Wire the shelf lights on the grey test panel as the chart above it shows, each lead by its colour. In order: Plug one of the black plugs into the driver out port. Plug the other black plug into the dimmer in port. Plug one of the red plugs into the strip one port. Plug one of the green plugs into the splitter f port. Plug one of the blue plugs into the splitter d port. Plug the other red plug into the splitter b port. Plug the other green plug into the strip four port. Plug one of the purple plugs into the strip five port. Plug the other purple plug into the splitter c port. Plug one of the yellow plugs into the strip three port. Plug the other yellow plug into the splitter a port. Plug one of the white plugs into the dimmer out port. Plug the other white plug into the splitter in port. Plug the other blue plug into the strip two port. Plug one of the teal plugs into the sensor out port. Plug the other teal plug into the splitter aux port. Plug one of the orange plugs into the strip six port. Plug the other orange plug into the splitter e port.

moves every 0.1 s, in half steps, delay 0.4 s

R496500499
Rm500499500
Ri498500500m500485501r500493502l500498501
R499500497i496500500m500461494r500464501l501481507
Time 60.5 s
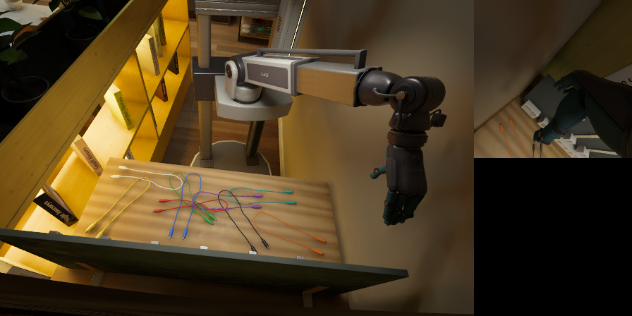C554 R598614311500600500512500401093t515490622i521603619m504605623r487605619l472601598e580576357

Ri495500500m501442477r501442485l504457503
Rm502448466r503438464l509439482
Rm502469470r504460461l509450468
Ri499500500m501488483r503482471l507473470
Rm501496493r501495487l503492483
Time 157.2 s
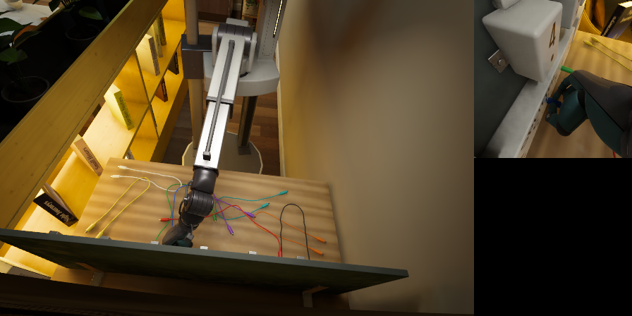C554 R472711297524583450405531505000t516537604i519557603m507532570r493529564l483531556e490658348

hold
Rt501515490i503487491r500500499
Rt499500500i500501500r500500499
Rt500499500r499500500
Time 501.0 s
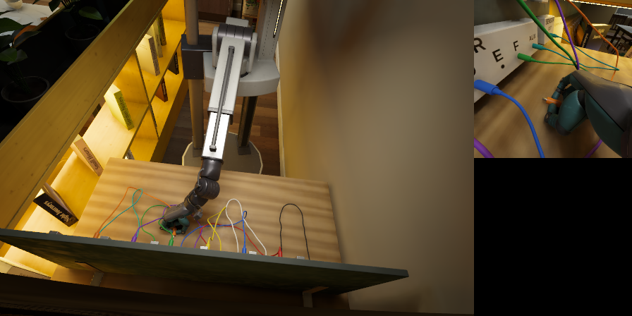C554 R462724320498586449400502507000t517536605i520557603m507532570r493528563l483531556e494674370

Rt501502498i500501500m500501510r499501506l500500509
Rt499494501i498509502m499503515r499502511l499501513
Rt499492500i498510502l499502512
R499506497t498490501i498509502r500502506l499502509
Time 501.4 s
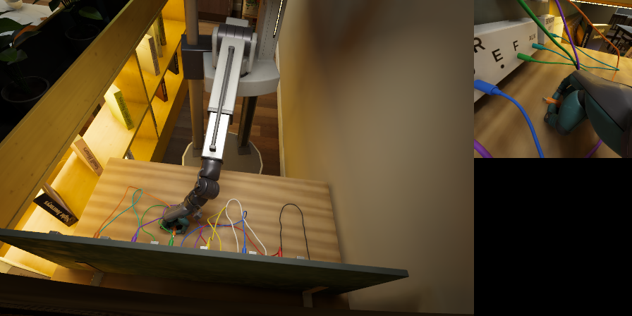C554 R462724320498586449400502507000t518536604i519557603m507532570r493528563l483531556e494674370

Rt499492501i498508502m500501503r500501503l500503506
Rt499494501m500501503r500500502l500502506
Rt500496501i499506503m500501503l500502505
R498508499t500499500i499504502l499501503
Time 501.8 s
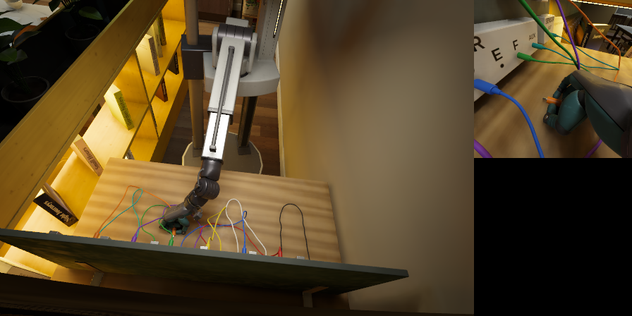C554 R462725320498586449400502507000t518533603i518562603m506535583r491530574l482531566e494674370

R497508501498500499500t500502499i500499500m500501501l499501500
Rt501509497i501493498m500499497r500499496l500500498
Rt501515495i502487495m500498496l501499496
Rt501514495i502487494m500498496r500499496l501499496
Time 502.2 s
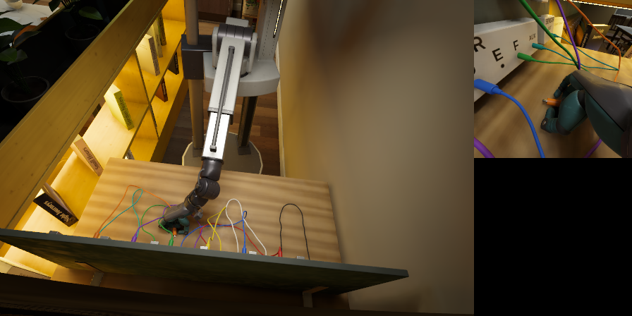C554 R462725320498586449400502508010t517526604i518566604m506536585r492531579l483532571e494674370

R501506498t500496502i499507503m500502504r500501501l499501503
Rt499493503i498510505m500501503r499501503l499501503
Rt499491503i498511505m500501503l499501504
Rt499493502i498509503m500501502l498501504
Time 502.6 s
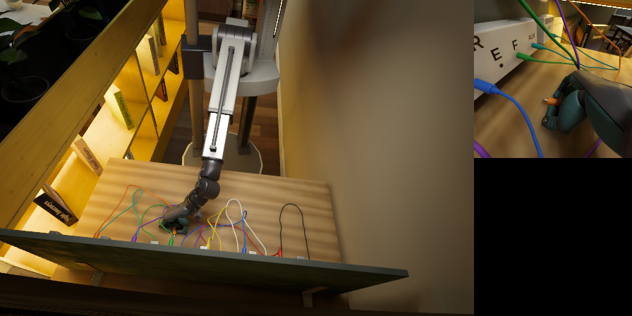C554 R462725321498586449400502508000t518533602i519560602m506535583r492531577l483532568e494675370

Ri498509504m500501503l498501504
Ri498509503
hold
Rt499499500i498508504
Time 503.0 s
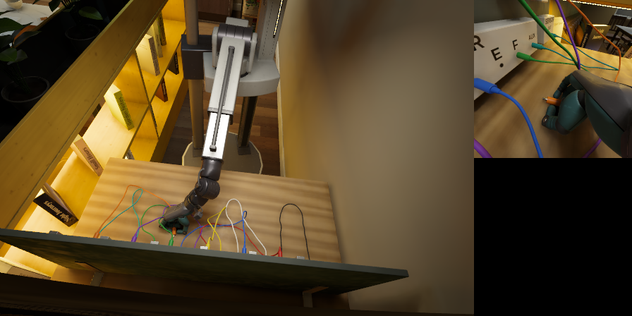C554 R462725321498586449400502507004t518530603i518563604m506536585r491531579l483532569e494674370

Rt499500500r501500498l499501502
hold
Rt499501500
Rl500501501
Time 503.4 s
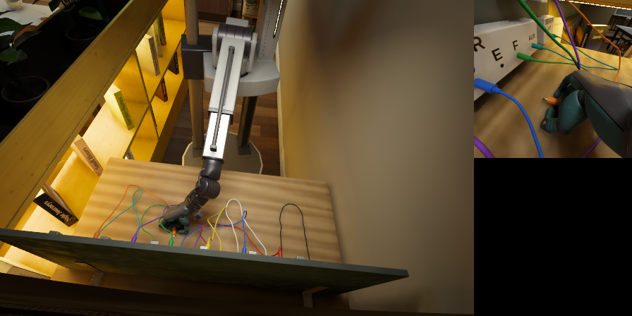C554 R463724321498586449400502507010t518526604i518567604m506536587r491532580l482532571e494674371

Rt500502500m499501501r500499498
hold
Rt500502500
hold
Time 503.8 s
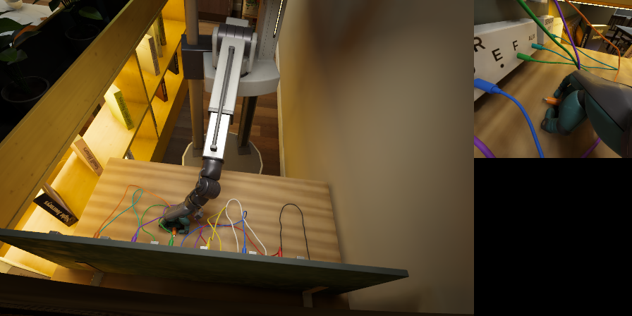C554 R463724321497586449400502508010t517526604i518567604m506536587r492532579l481532572e494674371

Ri498508505l500501500
hold
Rt501501500m501500500
Rt501500500r499500500
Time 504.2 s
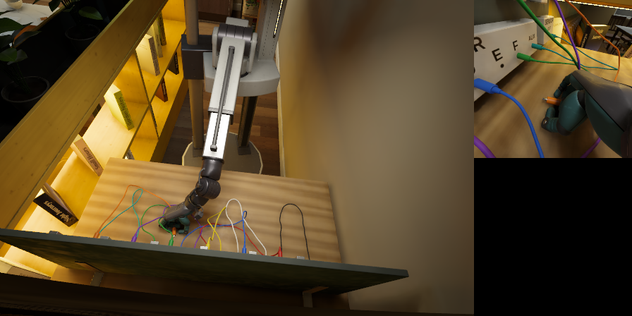C554 R463724321497586449400501507009t517528604i518567604m506537587r492532578l481533572e494674371

hold
Rl501500501
hold
hold
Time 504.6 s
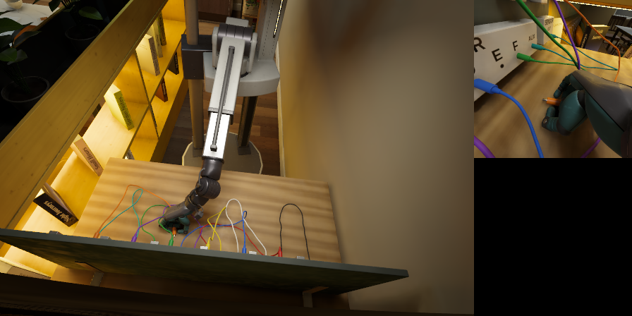C554 R463724321497586449400501507008t517529604i518566605m506537587r492531578l482533571e494674371

hold
hold
Rm499500501
hold
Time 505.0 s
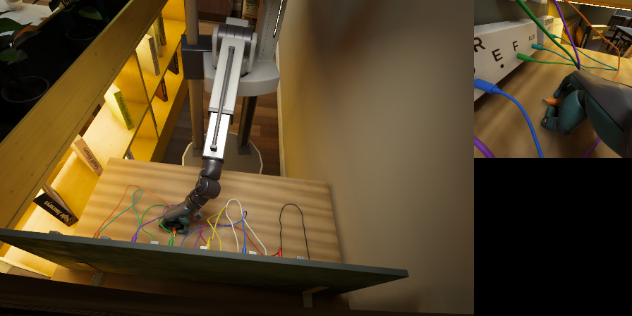C554 R463724321497586449400501507008t518529604i518566605m507537587r491532578l482533571e494674371

hold
Ri498509505l501500501
Rm500500501
Ri498509504
Ri498510504
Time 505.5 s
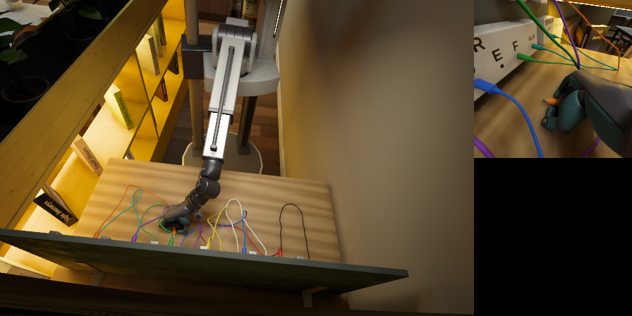C554 R463724321497586449400501507008t518529604i518566605m506537587r491532578l482533571e494674371

hold
hold
hold
Rl501501500
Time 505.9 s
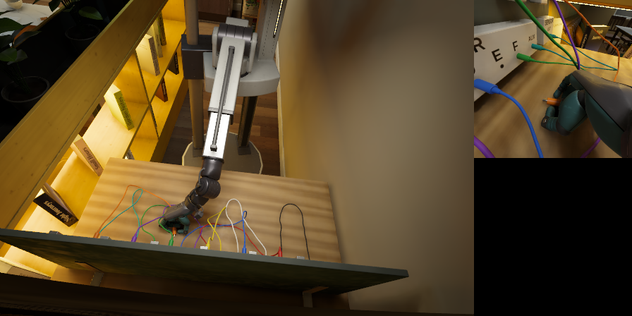C554 R463724321497586449400501507007t518529604i518566605m506536587r491532578l482532571e494674371

hold
Rm501500500
hold
Rl501500501
Rr500500499
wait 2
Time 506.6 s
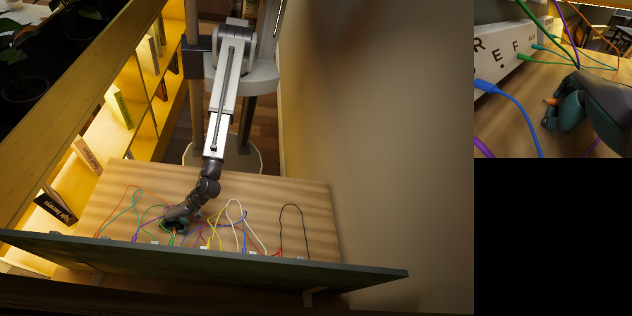C554 R463724321497586449400501507008t518529604i518567605m506536587r491532578l482533570e494674371

Rm499500501
hold
hold
Ri497511503
hold
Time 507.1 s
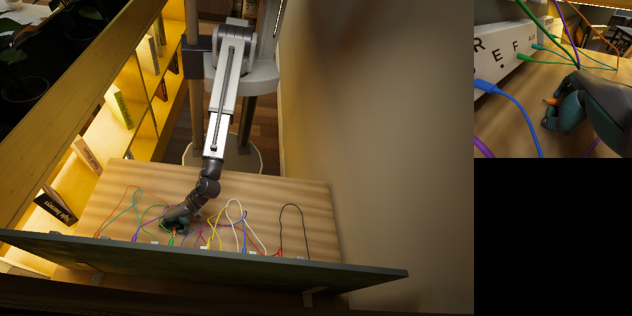C554 R463724321497586449400501507007t518529604i518567605m507536587r491532579l483532571e494674371

hold
hold
hold
Rr500499499
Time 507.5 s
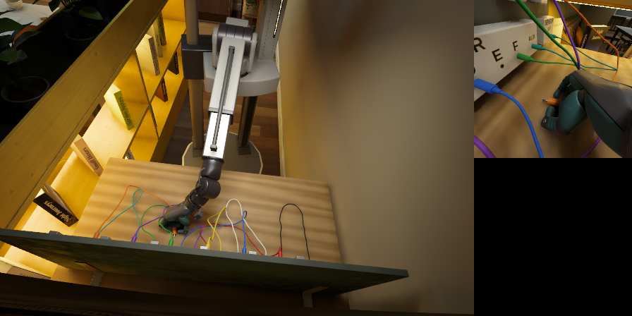C554 R463724321497586449400501507008t518529604i518567605m506536587r491532579l482532571e494674371

Ri498509504
hold
Rl500501501
Rm500501501r500500498
Ri498508504
hold
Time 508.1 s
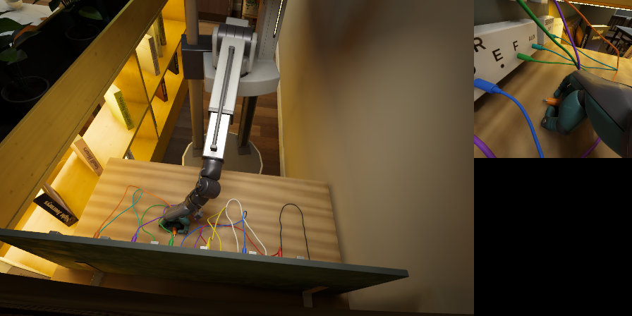C554 R463724321497586449400501507008t518528604i518568605m506536587r491531579l483532571e494674371

R497508497l500501502
R497502497r500500499
R495492496
R496480494499500496500i498506503r500500499
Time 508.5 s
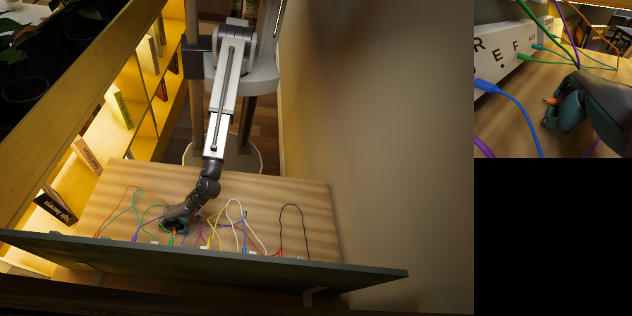C554 R463724321497586449400501507008t518528604i518568605m506536587r491532578l482532570e494674371

R498468489501500492500i499500500l501500500
R497460484499500489500i501494497m500499500r500499499
R496462475498500487500i502493497m500499499
R496470469499500483500i501494497
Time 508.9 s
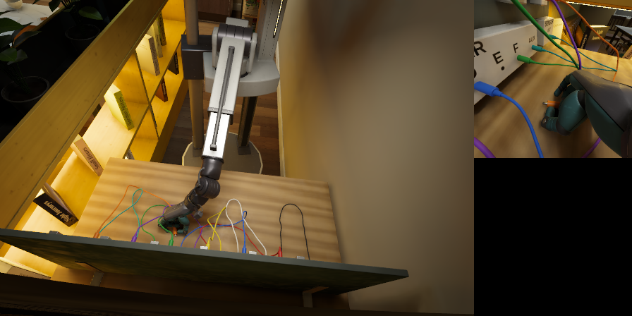C554 R462723321498586449400502508012t518528604i516574609m506537587r491532579l482533571e494673371

R494480462501500484500
R494486460501500485500
R496492463499500489500
R496496467500500494500
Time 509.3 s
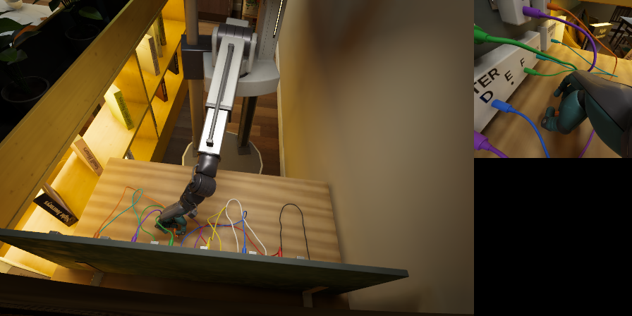C554 R462716317504586448401509508010t518528604i517570607m506536587r491531578l482533571e491665368

R498498476
R499500485
R499500491
Ri500499500
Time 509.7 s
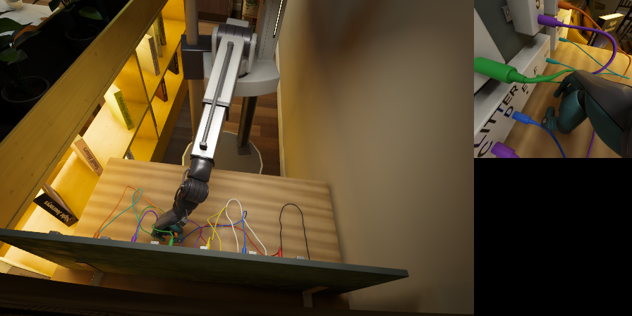C554 R461712308514585449402521508008t518529604i518567605m506536586r491531578l482533570e486660360

hold
hold
hold
hold
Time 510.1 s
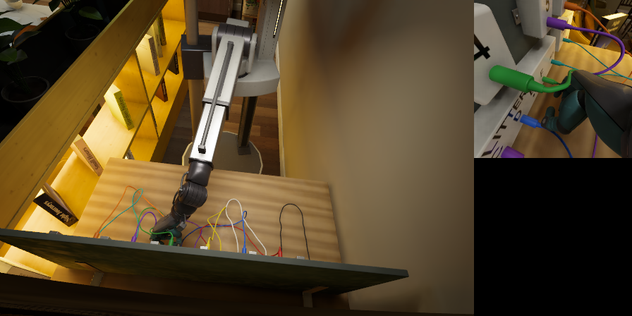C554 R461712306514585449403521508008t518529604i518567605m506536586r491531578l482533570e485660356

hold
hold
hold
hold
hold
Ri500500499
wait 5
Ri500500501
hold
hold
Rt499497500i499503500
Rt499494500i499507500
Rt499491502i499512500
Rt499492502i498513500
Ri498511499
Ri499508499
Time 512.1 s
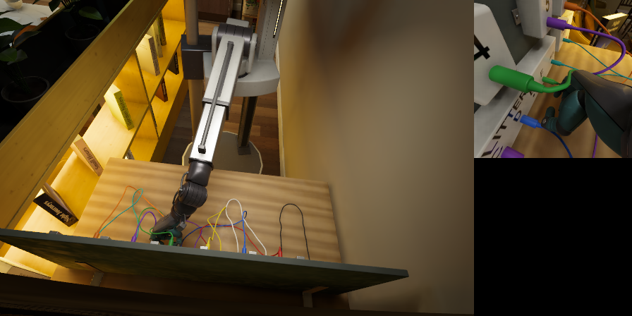C554 R461712306514585449403521508009t517527604i517568605m506536586r491531578l482533570e485660356

hold
hold
Ri500502500
hold
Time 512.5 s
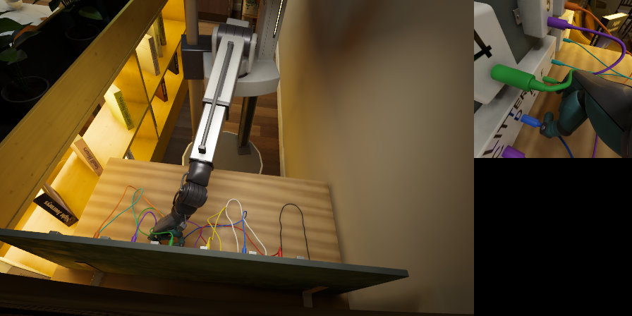C554 R461712305514585449403521508024t516519606i516579605m506536586r491531578l482533570e486660356

Ri499501501
R499500504t500503499i500496501
R499500508t501506498i501492501
R500502519501500503500t501509498i501490501
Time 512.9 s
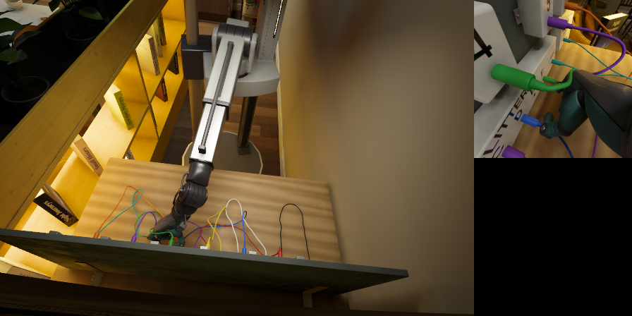C554 R461712305514585449403521508025t516518606i516581604m506536586r491531578l482533570e486660356

R501502530500500506500t501504499i501490500
R504502539501498511500t500503499i500495500
R507506549499500515500i500496500
R507508553501500517500
R506510551501500517500t500502500
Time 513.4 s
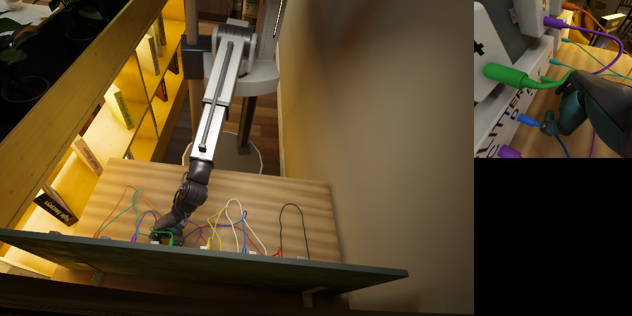C554 R461712308513585449402520508016t517523605i517574605m506536586r491531578l482533570e486660358

R504510544499500515500t501502499i501495498l500500499
R502510537501500511500t501500500i500500499l500500501
R504506527502500507500t500501500l500500501
R503504516501500504500
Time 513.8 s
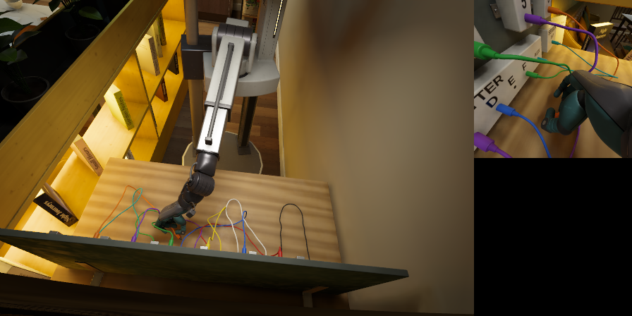C554 R462713318505586449401510507010t517527604i517567606m506536586r491531578l482533570e491663369

R502504507i500502501
R499502502
hold
hold
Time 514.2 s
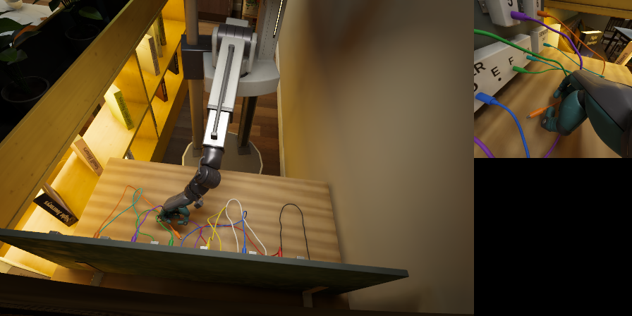C554 R462715326498586449400502507007t518528603i518565605m506536586r491531578l482532570e495666377

Ri499500500
hold
hold
R498502499
Ri500499499
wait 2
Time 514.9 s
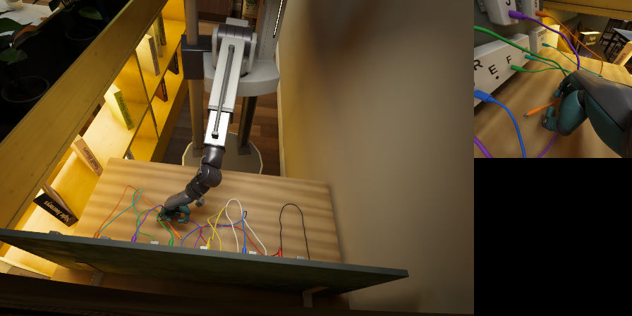C554 R463715328497586449400500507008t517529604i517568606m506536586r491531578l482532571e495666378

R499504491500476500500
R499506485500452500500
R497506484500446500500
R497504484500446500500
R497504484500448500500
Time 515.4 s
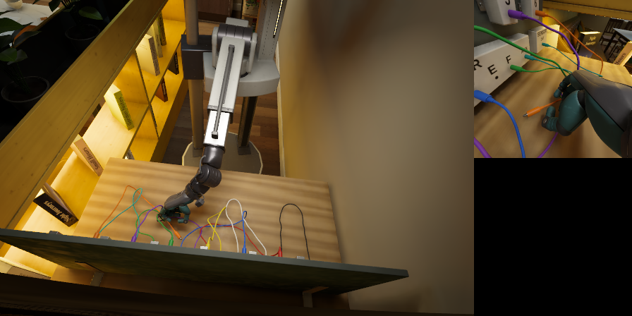C554 R463715328497586449400500507007t517529604i518567605m506536586r491531578l482532571e495666378

R497504484498454499500
R498504487498458499500
R498504487500462500500
R498504489500470500500
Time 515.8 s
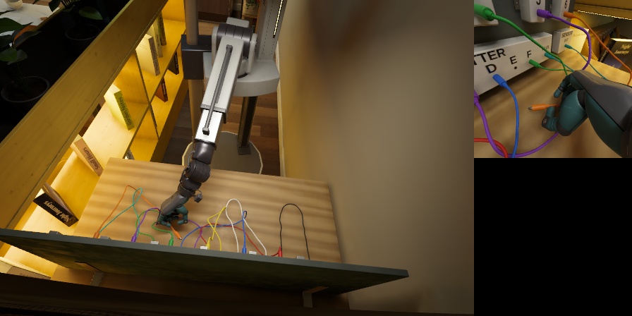C554 R463717324516586452405500470007t517529604i518567605m506536586r491531578l482532571e486667383

R499506489498476499500
R506516487498484499500
R511526485500490500500
R511526487
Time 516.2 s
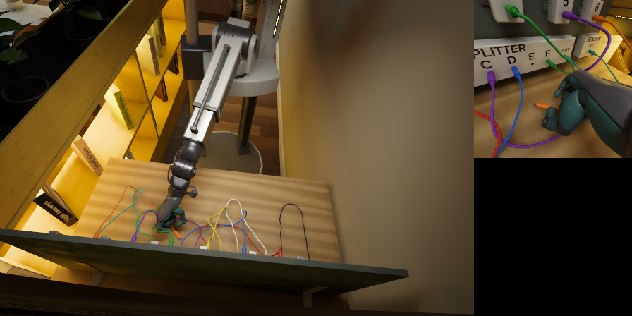C554 R463717322530586459419500441007t517529604i518567605m506536586r491531578l482532571e476668384

R508522490
R504518493
R501516496
R500510500
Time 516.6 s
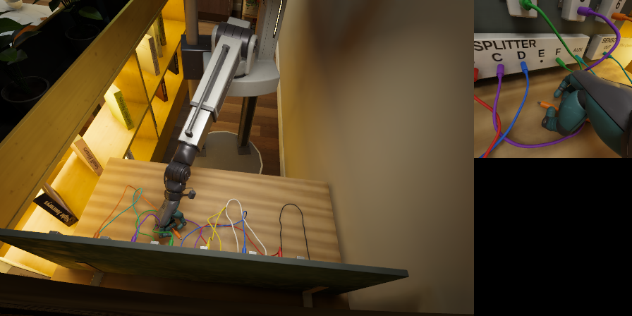C554 R465721319535586463428500431007t517529604i518567605m506536586r491531578l482532571e472671382

Ri500500501
Rl501500500
Rt500499501i500501502
Ri499501502
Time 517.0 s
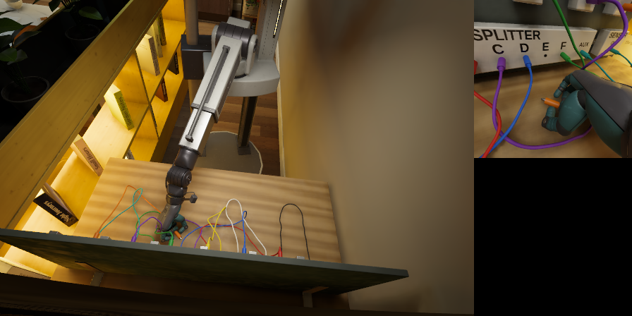C554 R466725318536586463428500431007t517529604i518566604m506536586r491531578l482532571e473675380

hold
hold
hold
Rt499501500i499500501
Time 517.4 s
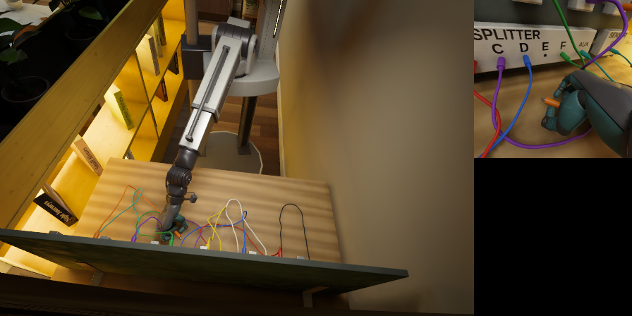C554 R466725318535586463428500431007t518529603i518566604m506536586r491531578l482532570e473675380

Rt499505500i500496500
Rt500505500
hold
Ri501496500
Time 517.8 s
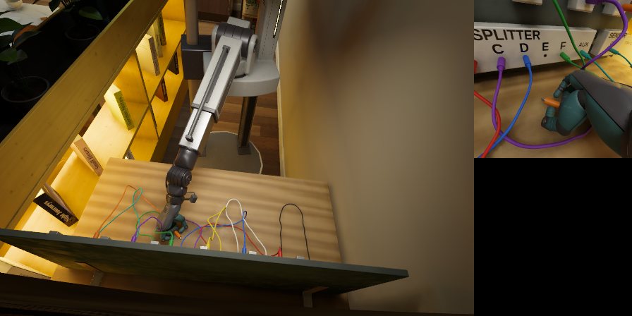C554 R466724318535586463428500431007t518529604i518566605m506536586r491531578l482532570e473675380

Ri500496500
Rt499502500i500496499
R501506498t499503500i500496499
Rt499502499
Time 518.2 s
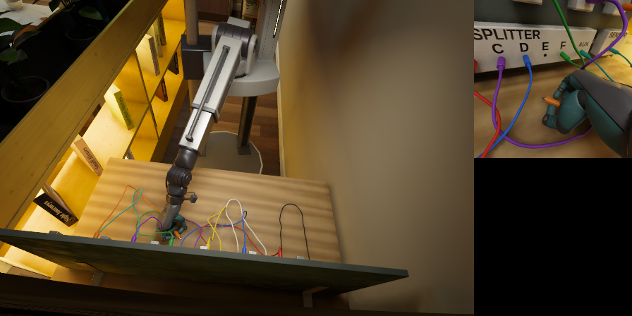C554 R466725318535586463428500431001t518533604i518563604m506536586r491531578l482532570e473675381

Rt500508496i502492495m500499497r500499497l501500498
Rt501514493i503486491m500498496r500499496l501499496
Rt501516492i503485490m500498496r500499496l502499496
Rm500498496r500499496l502499496
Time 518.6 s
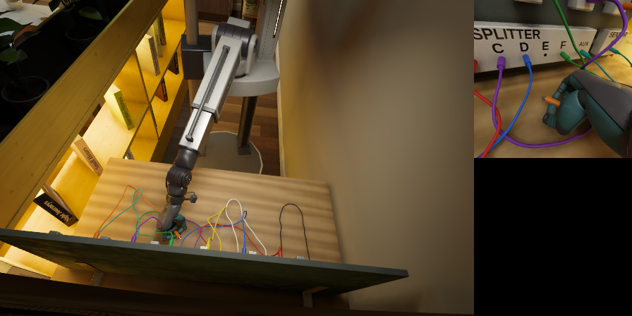C554 R466725318536586463428500431000t518534604i519559604m506536586r491531578l482532570e473675381

R501500498m500498496r500499496l502500496
R501496498500502500500t501516491i503486490m500499496r500499496l501499496
R499486497501506498500t501515491i502486491m501499496r500499496l501499496
R499476497501512498500t501510494i502490495m501499496r500499496l500499496
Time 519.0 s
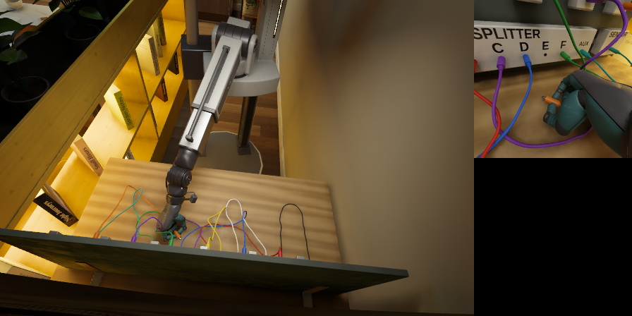C554 R466725318536586463428500431000t519536603i520557603m506534583r492530575l483531566e473675381

R498474499503518499500t501507496i501493497m500499496r500499496
R498474499503522497500m500499496r500499496
R497478497504526495500m500500496r500500496l500501499
R497482495506528494500t502509495i501491495r500500496
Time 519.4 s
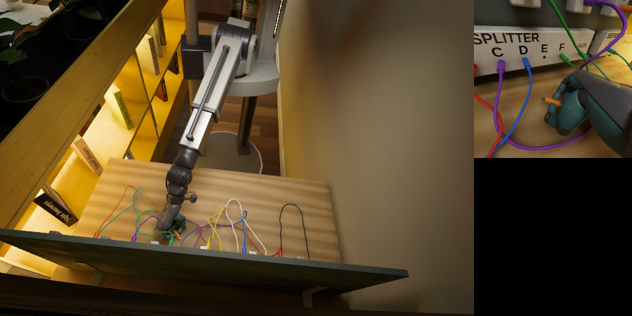C554 R466723318535586462426501433000t517536604i520557603m507532578r492529571l484530561e473673380

R496486494504530493500t501508495m500500498l500501499
R494488494504534493500t501510494i502490494m500501498r500500497
R494488492505536491500t501509494m500501498l501500499
R494488487503536491500t502510494
